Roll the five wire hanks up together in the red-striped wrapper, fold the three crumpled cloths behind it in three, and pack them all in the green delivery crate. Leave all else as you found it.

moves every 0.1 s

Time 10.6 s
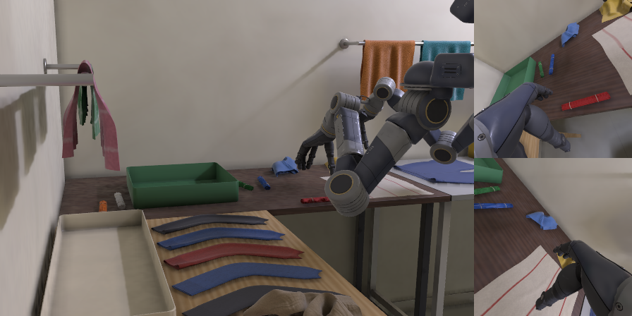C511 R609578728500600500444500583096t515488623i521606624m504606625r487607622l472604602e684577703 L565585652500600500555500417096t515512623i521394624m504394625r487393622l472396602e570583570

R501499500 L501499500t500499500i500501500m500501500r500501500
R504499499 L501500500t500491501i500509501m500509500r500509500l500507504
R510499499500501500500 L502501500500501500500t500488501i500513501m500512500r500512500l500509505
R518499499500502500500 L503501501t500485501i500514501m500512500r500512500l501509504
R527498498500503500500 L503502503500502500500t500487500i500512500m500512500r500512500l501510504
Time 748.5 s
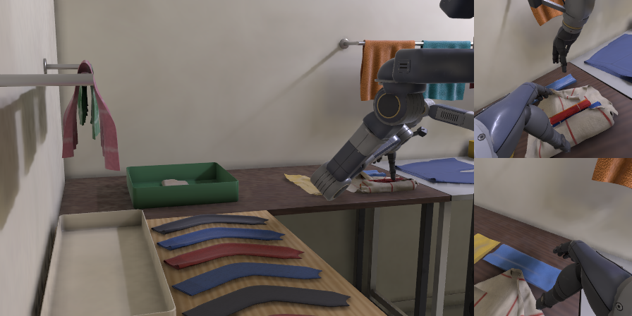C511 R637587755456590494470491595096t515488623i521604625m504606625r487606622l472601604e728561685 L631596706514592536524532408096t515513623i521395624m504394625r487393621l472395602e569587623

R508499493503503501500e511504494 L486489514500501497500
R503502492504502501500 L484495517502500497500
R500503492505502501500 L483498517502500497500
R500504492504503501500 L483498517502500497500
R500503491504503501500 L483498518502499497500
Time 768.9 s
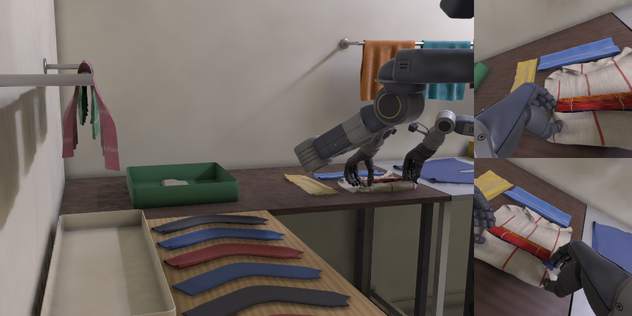C511 R657607713481596481475514596030t515524624i521569625m504569625r487570622l473572609e748565672 L612608705521598506562491422030t515476624i521431625m504431625r488430622l473428609e557570633

R500500499
hold
Rm499501500
hold
Rm499501501 Lt499500501
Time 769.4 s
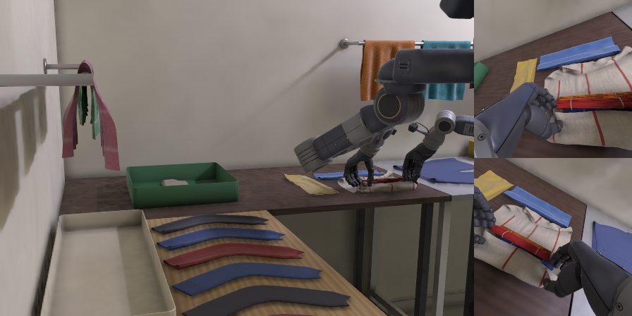C511 R657607713481596481475514596030t515524624i521569625m504569625r487570622l473572609e748565672 L613608705521598506562491422030t515476624i521431625m504431625r488430622l473428609e557570633

hold
Rm500501501
Lt500499500
Rt500501500i500498500m500499500r500498500l500498500 Lt500495499i500501500m500501500r500502500l500501500
Rt500504500i500495500m500495500r500495500l500495500 Lt500492499i500505500m500505500r500505500l500505500
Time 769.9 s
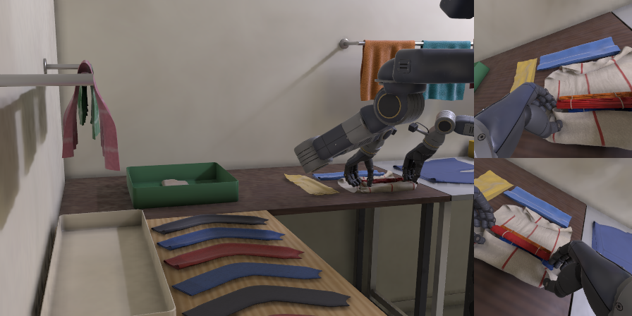C511 R657607713481596481475513596029t515524624i521568625m504568625r487569622l473571609e748565672 L613608705521598506562491422028t515474625i521431625m504431625r488431622l473429609e557570633

R500500500i500495500r500495500 Lr500505500
Rt500504500i500495500m500495500r500495500l500495500 Li500505500m500505500r500505500l500505500
Rt500504500i500495500m500495500r500495500l500495500 Lt500496500i500505500m500505500r500505500l500505500
Rt500504500i500495500m500495500r500495500l500495500 Li500505500m500505500r500505500l500505500
Rt500504500i500494500m500495500r500495500l500495500 Lt500496500i500505500m500505500r500505500l500505500
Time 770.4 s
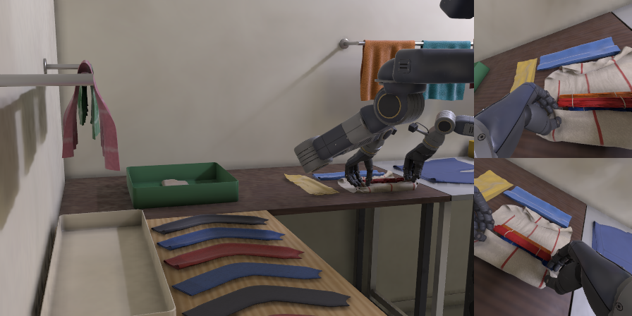C511 R657607713481596481475514596014t515531624i521560626m504560625r487560622l473563609e748565672 L613608705521598506562491422013t515468625i521439626m504440625r488440622l473437609e557570633

Rt500504500i500494500m500495500r500495500l500495500 Lt500495500i500506500m500505500r500505500l500505500
Rt499504500i500494500m500495500r500495500l500495500 Lt500495500i500506500m500505500r500505500l500505500
Rt499504500i500494500m500495500r500495500l500495500 L500500499t500494500i500506500m500505500r500505500l500505500
Rt500504500i500494499m500495500r500495500l500495500 Lt500494500i500506500m500505500r500505500l500505500
Rt500505500i500493498m500495500r500495500l500495500 Lt499493499i500506499m500505500r500505500l500505500
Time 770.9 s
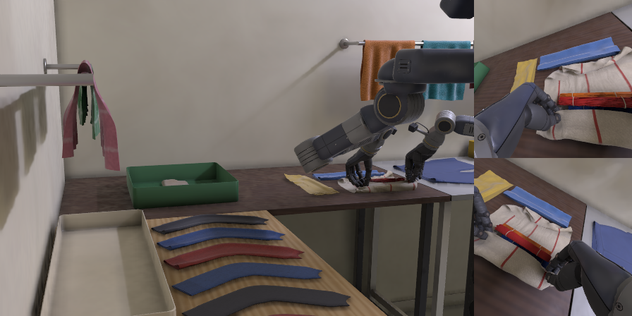C511 R657607713481596481475514596000t515537624i521550625m503552625r487552622l473555609e748565672 L613608705521598506562491422000t516462625i521447626m504448625r487447622l473445609e557570633

Rt500505500m500494500r500494500l500495500 Lt499492499i500507498m500505500r500506500l500505500
Rt500505500l500495500 Lt499494499m500505500l500505500
Rt500507500 Lt500491497m500501499
Rt500508499 Lt501484494i499510496m500502498
Rt501506498i500499500m501497499 Lt501478492i498513495m500503498
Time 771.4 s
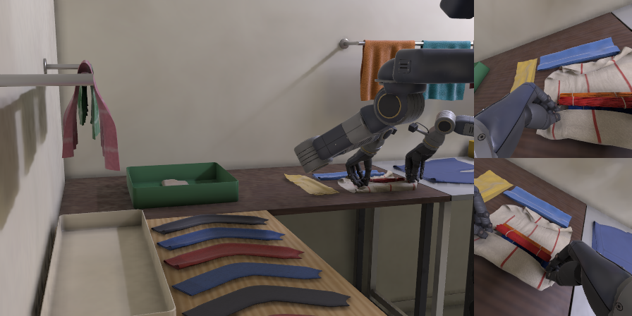C511 R657607713481596481475514596000t515539626i521550625m503549627r487547622l473549609e748565672 L613608705521598506562491422000t515460625i522448626m504452624r487453622l473451609e557570633

Rt501512495i499495498m501495497
Rt502518493i499491497m501494497
Rt502521492i499490496m501493496
Lt503480492
hold
R499500500
hold
